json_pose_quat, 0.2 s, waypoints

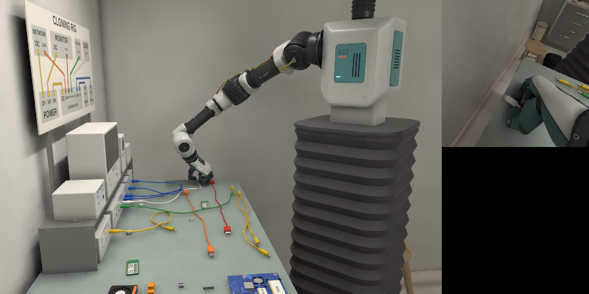R 24 -646 1, -12 -39 -91, -76 63 -17, 14, tips 17 27 106, 17 67 108, 6 43 74, -10 40 66, -21 39 58. Base. Camera 1101 370 470, -75 -62 -21, -64 77 0
{"arm": {"position": [0.024, -0.646, 0.001], "rotation": [0.137, 0.400, -0.893, 0.155], "gripper": 0.014, "thumb": [0.017, 0.027, 0.106], "index": [0.017, 0.067, 0.108], "middle": [0.006, 0.043, 0.074], "ring": [-0.010, 0.040, 0.066], "little": [-0.021, 0.039, 0.058]}, "base": [0.000, 0.000, 0.000]}

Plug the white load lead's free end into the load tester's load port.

{"arm": {"position": [0.025, -0.646, 0.006], "index": [0.018, 0.067, 0.108], "little": [-0.022, 0.039, 0.060]}}
